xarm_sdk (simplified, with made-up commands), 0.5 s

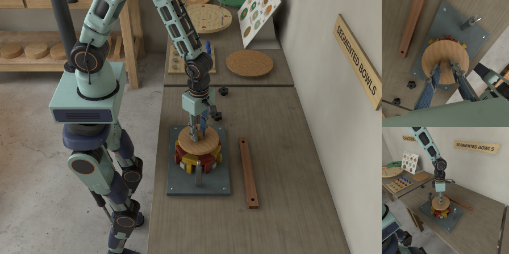R 386 -121 144, 1 0 -100, -71 -71 -1, 31. Base. Camera 367 -1033 1042, -1 72 -69, 100 0 0
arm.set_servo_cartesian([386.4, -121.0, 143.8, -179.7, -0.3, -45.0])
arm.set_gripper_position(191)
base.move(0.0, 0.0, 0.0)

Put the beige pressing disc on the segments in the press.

arm.set_servo_cartesian([386.4, -120.1, 137.1, -179.8, -0.3, -45.0])
arm.set_gripper_position(124)
base.move(-0.2, 0.0, 0.0)
